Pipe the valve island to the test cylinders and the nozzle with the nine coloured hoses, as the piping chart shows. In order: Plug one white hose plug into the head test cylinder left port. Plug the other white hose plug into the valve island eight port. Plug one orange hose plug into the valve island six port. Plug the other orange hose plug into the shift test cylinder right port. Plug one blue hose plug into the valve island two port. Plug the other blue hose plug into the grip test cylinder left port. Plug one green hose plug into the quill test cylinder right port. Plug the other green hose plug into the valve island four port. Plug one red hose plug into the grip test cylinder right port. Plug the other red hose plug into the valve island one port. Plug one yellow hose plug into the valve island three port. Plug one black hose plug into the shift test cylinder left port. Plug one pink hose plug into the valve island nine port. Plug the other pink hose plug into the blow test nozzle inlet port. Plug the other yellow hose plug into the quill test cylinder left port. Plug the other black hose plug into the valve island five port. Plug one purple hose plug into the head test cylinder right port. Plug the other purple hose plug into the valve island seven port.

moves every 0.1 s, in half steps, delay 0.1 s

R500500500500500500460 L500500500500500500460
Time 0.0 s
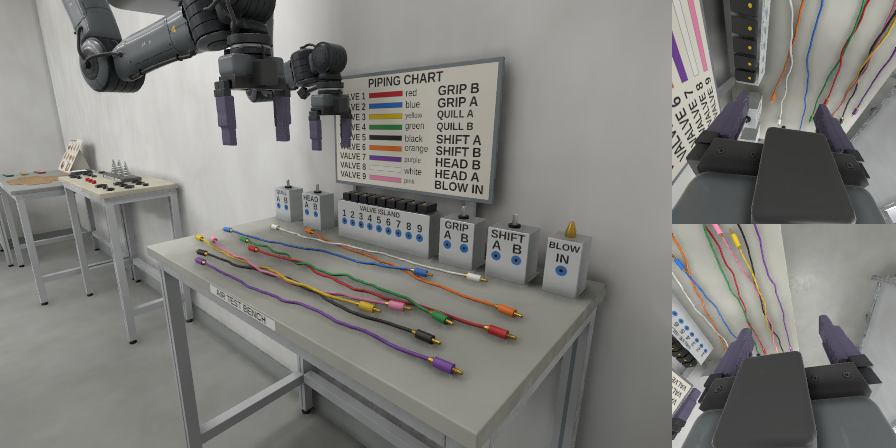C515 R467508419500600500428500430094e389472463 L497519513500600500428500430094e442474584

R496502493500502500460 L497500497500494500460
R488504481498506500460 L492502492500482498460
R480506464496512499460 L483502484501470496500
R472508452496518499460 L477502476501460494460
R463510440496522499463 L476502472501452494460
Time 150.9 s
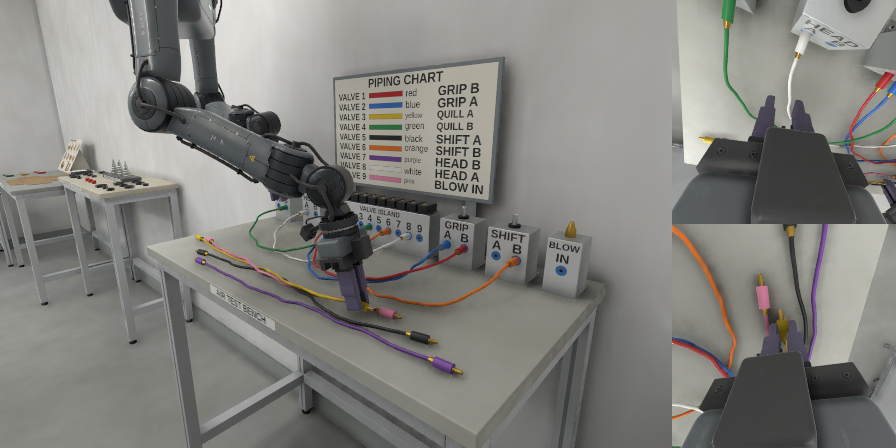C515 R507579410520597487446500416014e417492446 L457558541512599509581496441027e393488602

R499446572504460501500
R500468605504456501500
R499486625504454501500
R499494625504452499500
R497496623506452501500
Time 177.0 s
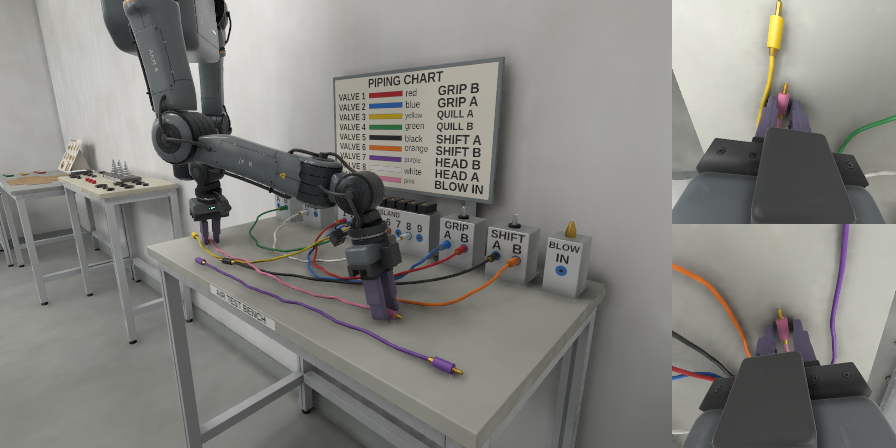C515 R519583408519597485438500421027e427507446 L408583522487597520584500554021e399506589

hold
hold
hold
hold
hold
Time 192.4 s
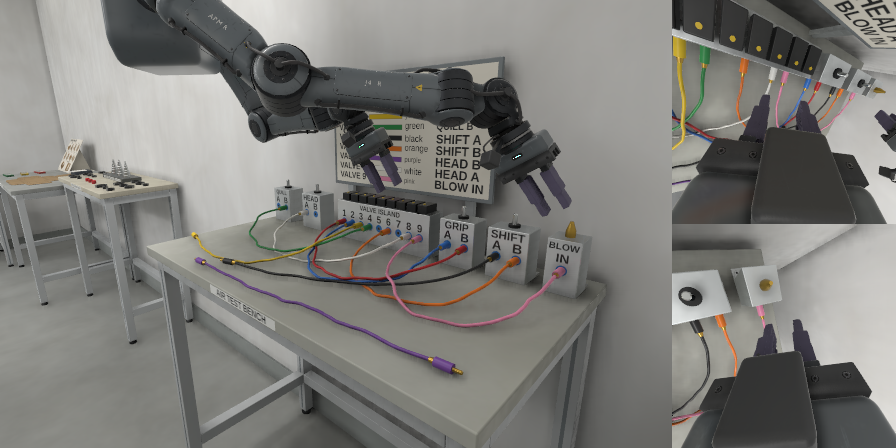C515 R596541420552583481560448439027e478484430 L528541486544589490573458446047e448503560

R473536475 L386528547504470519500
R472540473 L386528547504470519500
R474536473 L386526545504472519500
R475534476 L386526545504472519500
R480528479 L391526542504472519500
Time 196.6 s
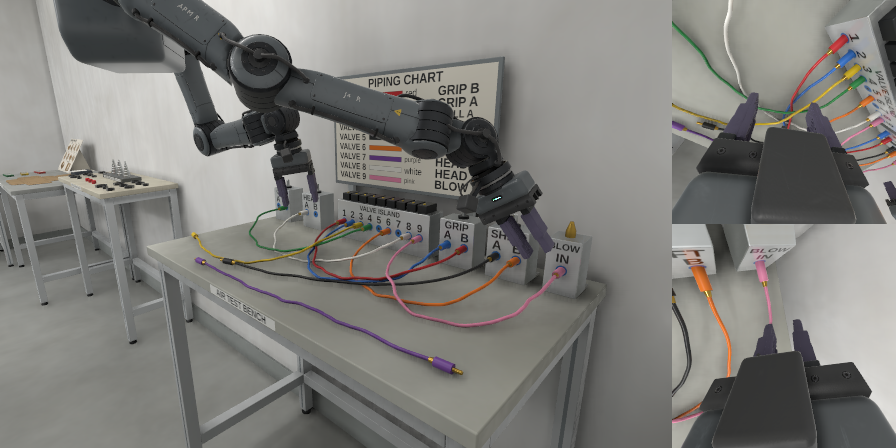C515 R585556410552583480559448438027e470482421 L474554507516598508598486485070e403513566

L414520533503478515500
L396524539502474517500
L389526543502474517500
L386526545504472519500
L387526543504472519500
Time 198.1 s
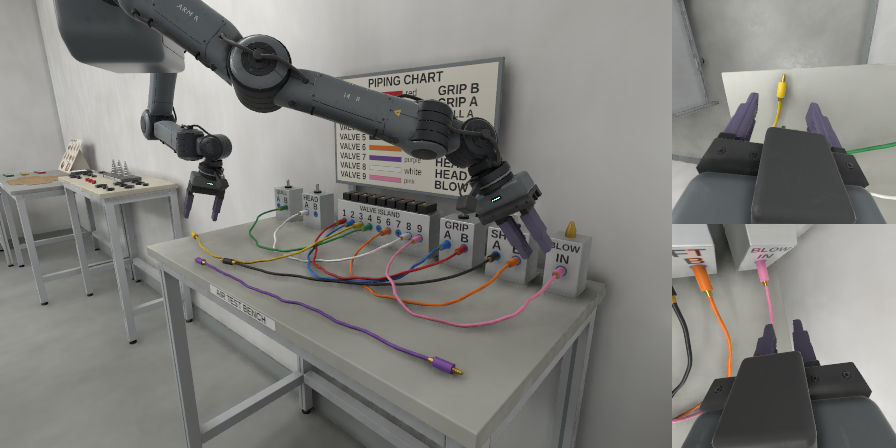C515 R584557410552583480559448438027e470482421 L396569536465594507582527550070e352502590

hold
hold
hold
hold
L498506500503498495460
L494514499507498489460
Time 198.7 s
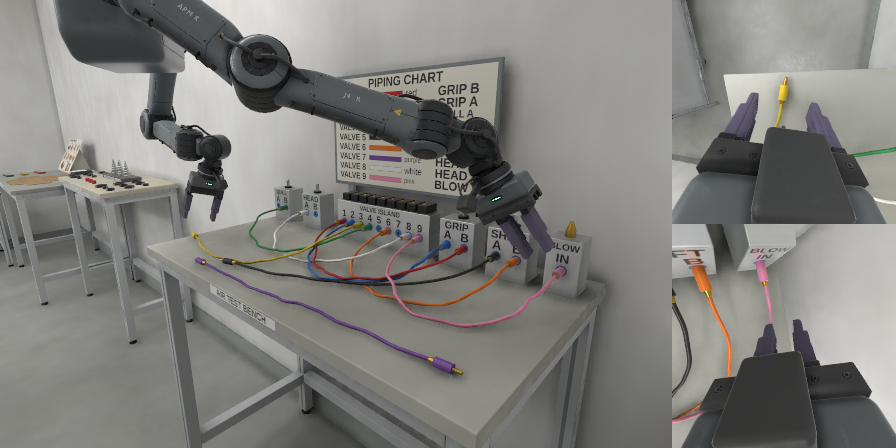C515 R584556410552583480559448438027e470482421 L396569536466594507582526550070e352502591

L494516499507498487460
L495516497507498487500
L495516497508498485500
L494516499508498485472
L494516499507500487500
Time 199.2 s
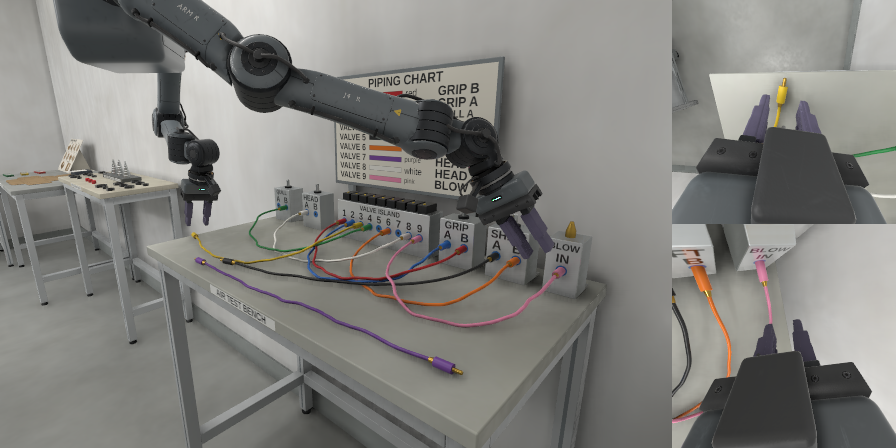C515 R584557410552583480559448438027e470482421 L394574536478596514584512553033e358501598

L494516499507500489500
L494522499507498489500
L494526499506498491500
L497530497e514508491
L499530498e494510482
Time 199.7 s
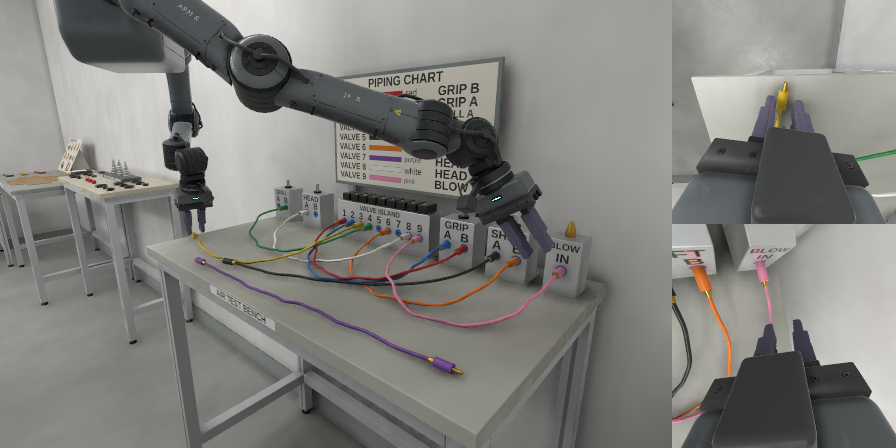C515 R584557410552583480559448438027e470482421 L393580536487597521584500555027e369501603

L496520499e491506487
hold
hold
L500500500500500500474
L500500500
hold
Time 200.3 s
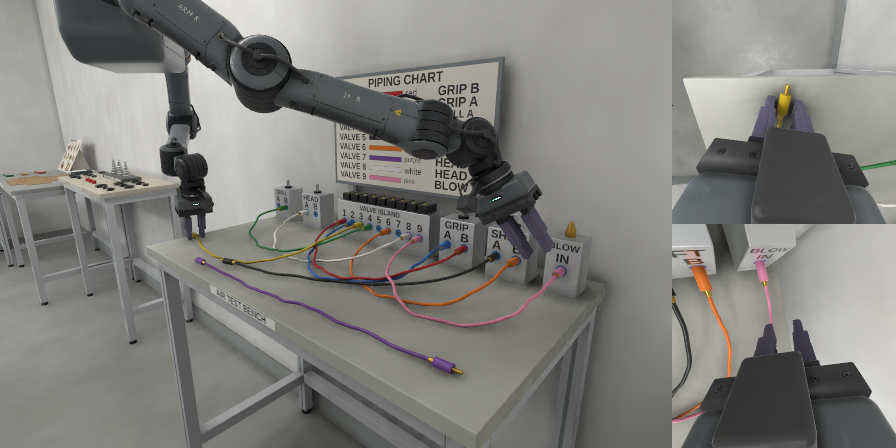C515 R584557410552583480559448438027e470482421 L392583535487597520584500555027e369502601

hold
hold
hold
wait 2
L500484498496500501500
L501468496489498502500
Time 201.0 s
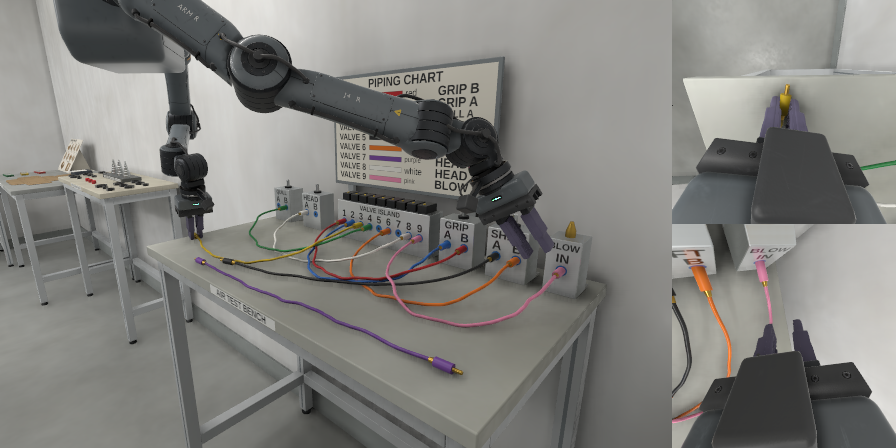C515 R584557410552583480559448438027e470482421 L392583535487597520584500555014e368502601

L499466494482498506500
L500468492475498509500e382480453
L500468492471496508500e364476416
L510464502472502506500
L519460517472510504500
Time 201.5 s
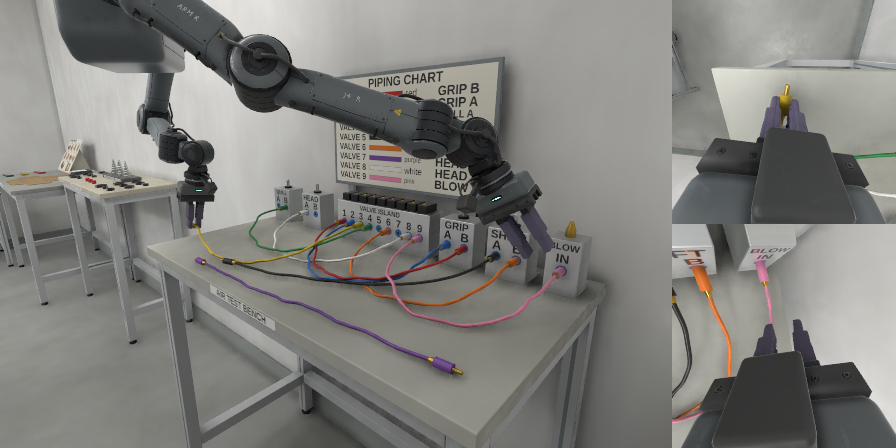C515 R584557410552583480559448438027e470482421 L393574533481598500582516555014e344497591

L531466534484526500500
L543480545499540494500
L558488557509550488500
L557492553509550488500
L554496548507550489500
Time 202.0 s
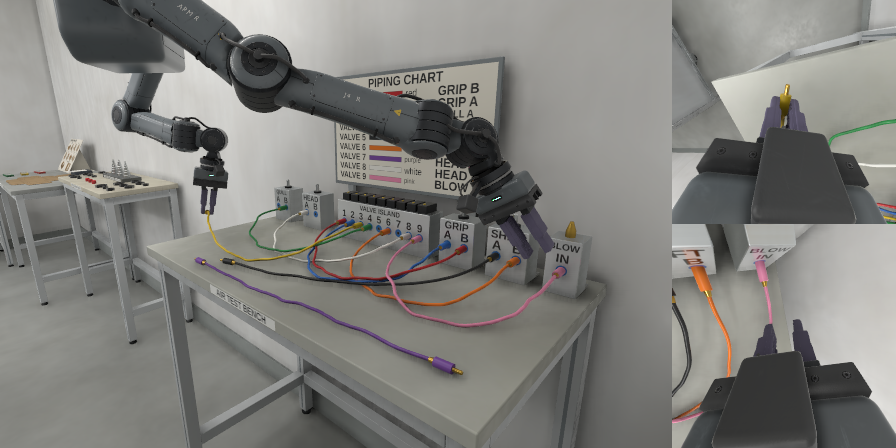C515 R585556410552583480559448438027e470482421 L403567543482598497594518527014e337495585

L554496550507550489500
L555494552509550488500
L558494551509550488500
L558494551507550487500
L556496548507550489500
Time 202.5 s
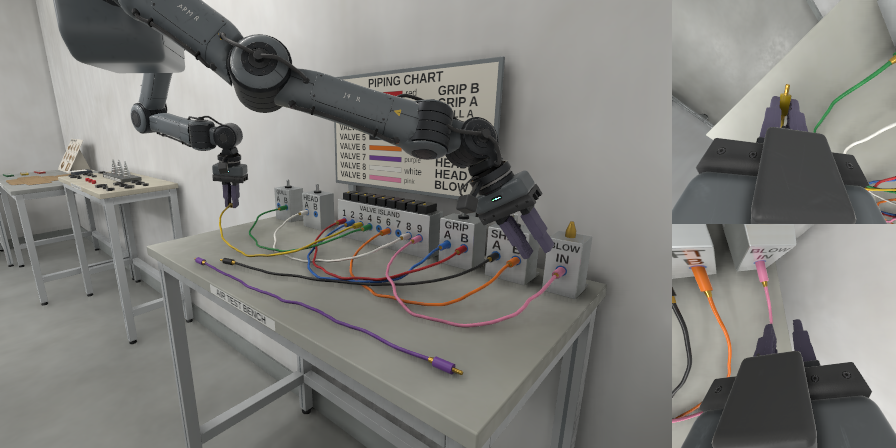C515 R584557410552583480559448438027e470482421 L418565558495599511598507481014e345496595

L554496548509550488500
L558494551509550488500
L552498547507546489500
L546506538507540489500
L538518532506528491500
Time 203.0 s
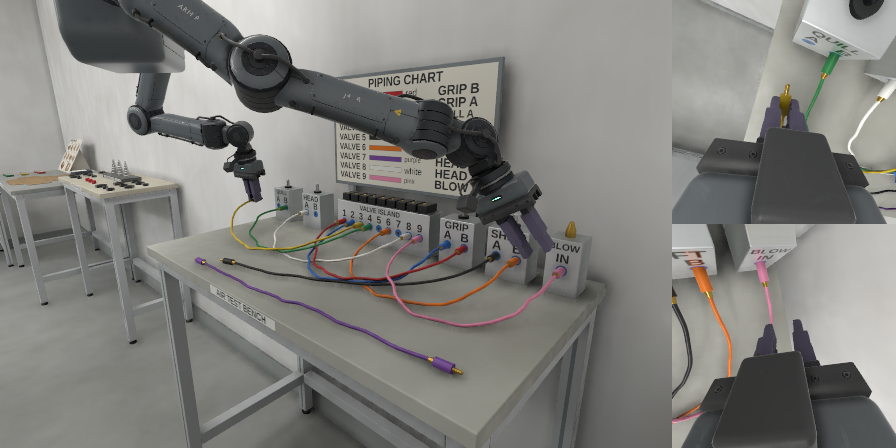C515 R585557410552583480559448438027e470482421 L434564571512598516579501438014e342497589

L532528530503512497500
L524534520
L517534514
L508522510
hold
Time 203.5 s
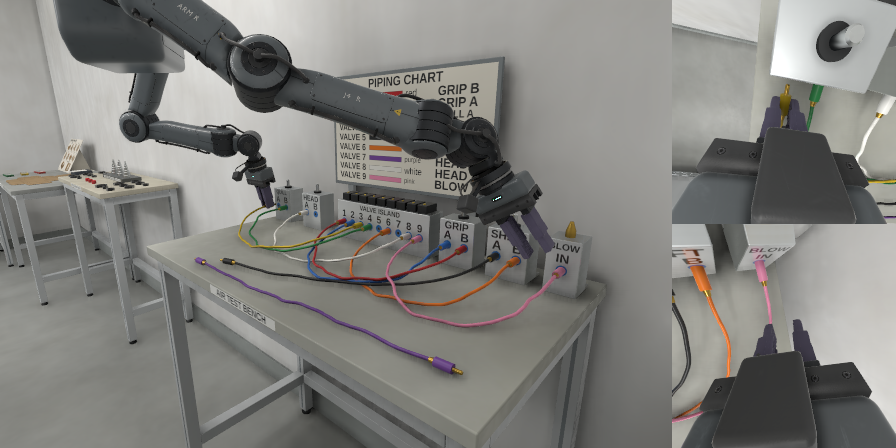C515 R585556409552583480559448438027e470482421 L442572578517597517570500429014e344502578

L500500500
hold
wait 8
L500500502
hold
L500500500
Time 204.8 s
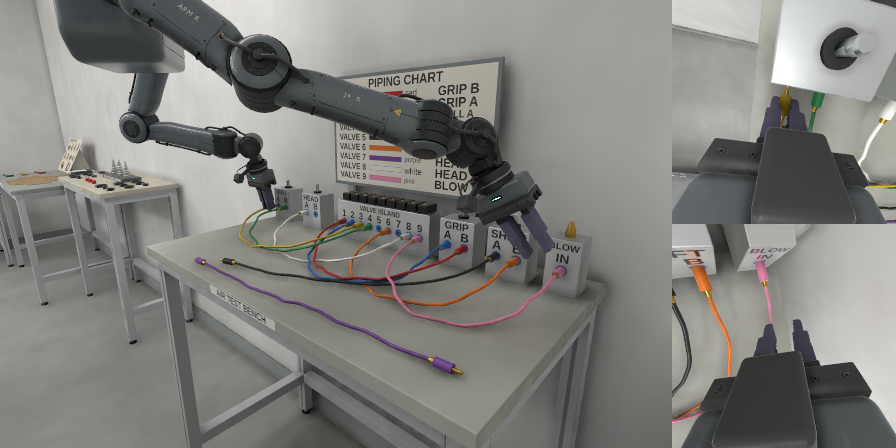C515 R584556410552583480559448438027e470482421 L442573579517597517570500429014e344502577

hold
L502500500
L505500503500502500500
L509500506
L510498509
L510498509
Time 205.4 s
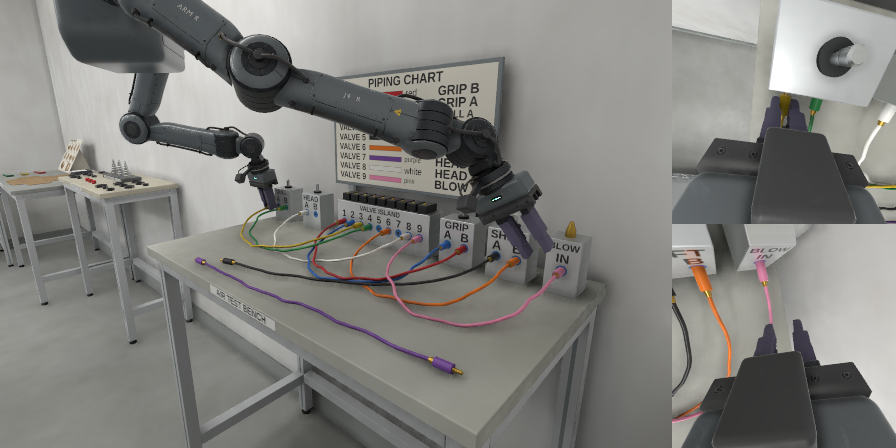C515 R584557410552583480559448438027e470482421 L443573580518597517570500428014e345503576

L512500511
L513498513502500499500
L511498513
hold
hold
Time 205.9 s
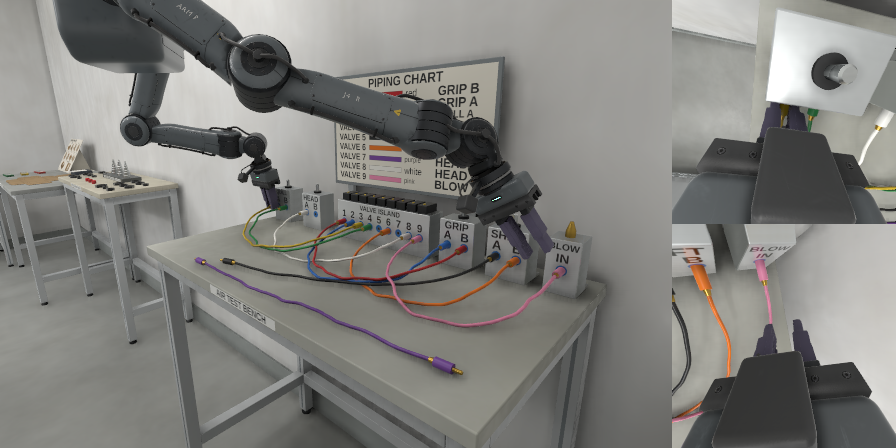C515 R584557409552583480559448438027e470482421 L445573581517597517569500428014e346504574

L513496515503500497500
L519494523505500495500
L528490531506498493500
L532488538506498493500
L529488534
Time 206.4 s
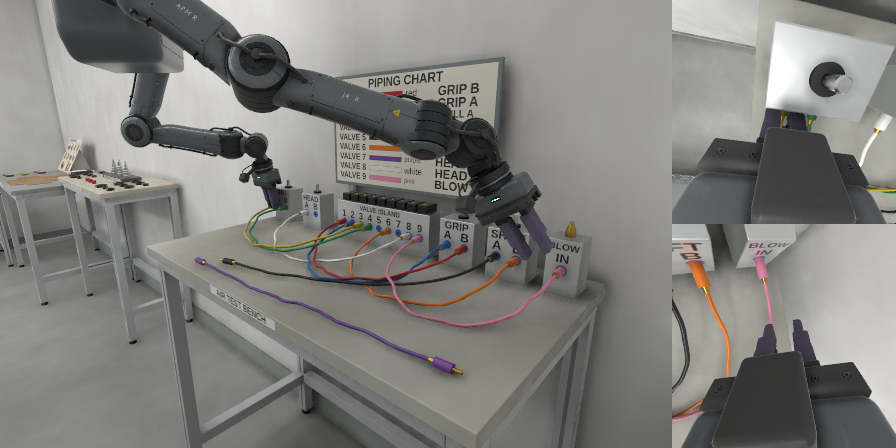C515 R584557409552583480559448438027e470482421 L446573582517597517569500428014e347505573

L527490533
L516494518503498495500
L503498503500500498500
L499500496500500500500
L496502493500500502500
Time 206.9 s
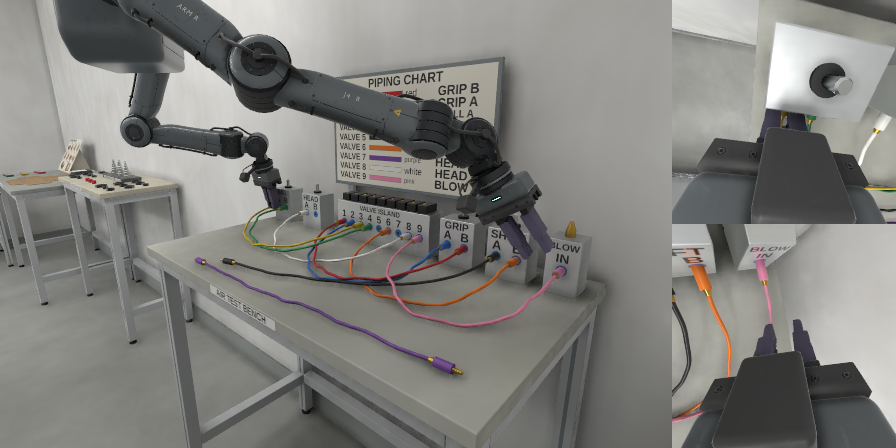C515 R584557410552583480559448438027e470482421 L446573582517597516569500428014e347505572

L500500498500502500500
L503498503500502498500
L505498505500500498500
hold
hold
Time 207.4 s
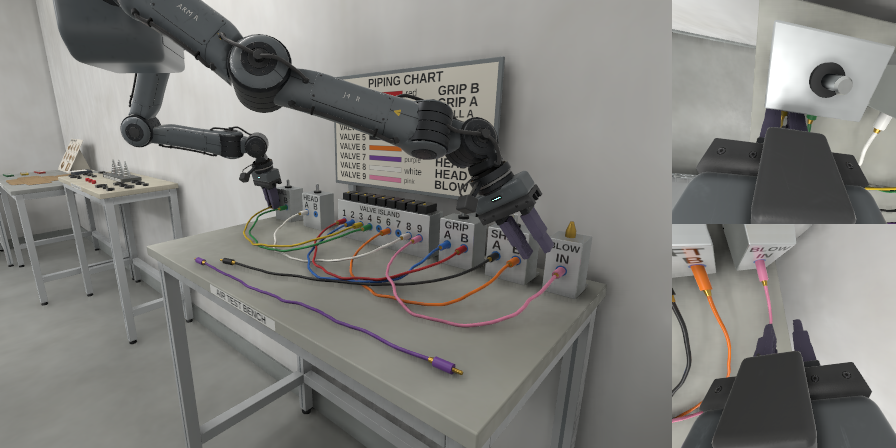C515 R584557410552583480559448438027e470482421 L446573582517597517569500428014e347505572

L501500502500500500500
hold
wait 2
L500500500
hold
hold
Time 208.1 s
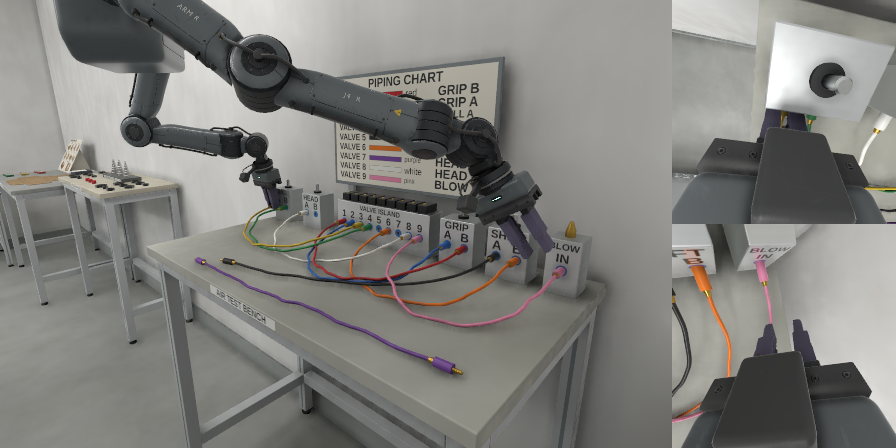C515 R584557410552583480559448438027e470482421 L446573582517597516569500428014e347505572

hold
L500500500500500500510
L500500500500500500507
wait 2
L500496500
L497480497500498500500
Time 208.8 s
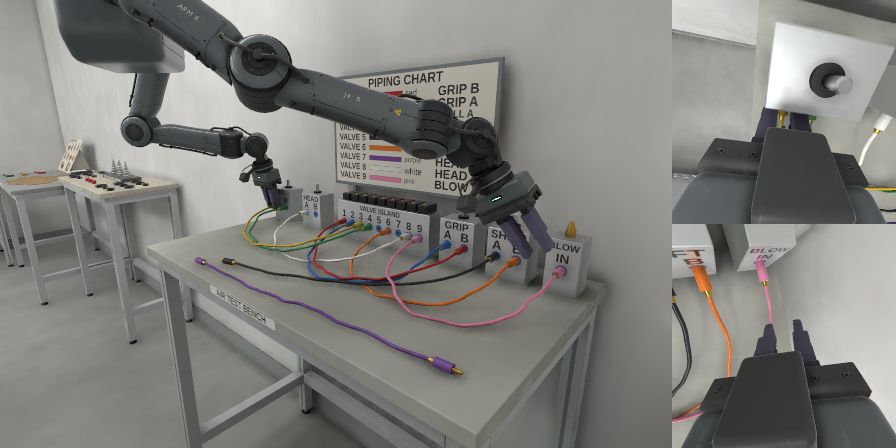C515 R584557410552583480559448438027e470482421 L446573582517597517569500428021e347505572

L491464487500492502506
L483454469499478504500
L477454449499464506500
L480474427500454508500
L487496408500448510500
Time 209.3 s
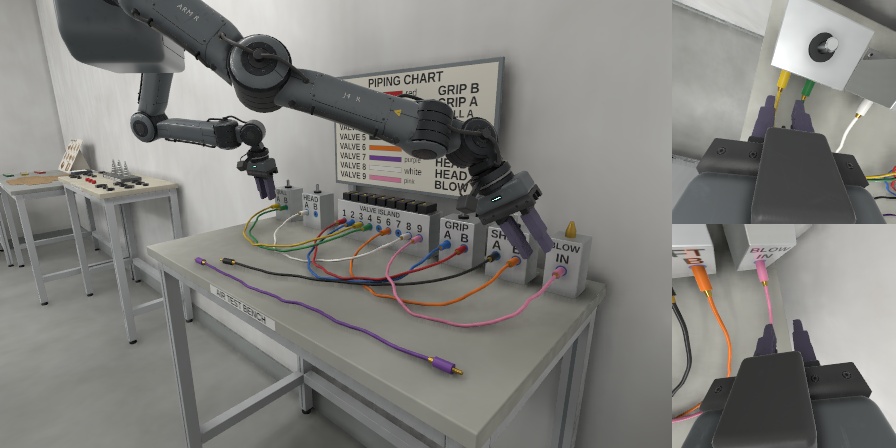C515 R584557410552583480559448438027e470482421 L442562573510598519582502443027e348502586

L490508403500448510500
L491508399498448510500
L493508408498452508500
L497506419498460508500
L498504440499470506500
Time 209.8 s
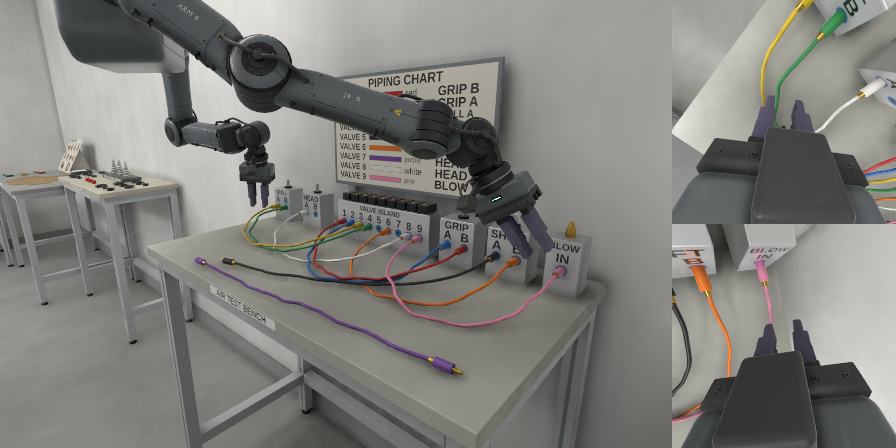C515 R584556410552583480559448438027e470482421 L439564548493598520599509487027e371506593

L497502462499482504500
L497502485500492502500
hold
L500500500
hold
R501500502
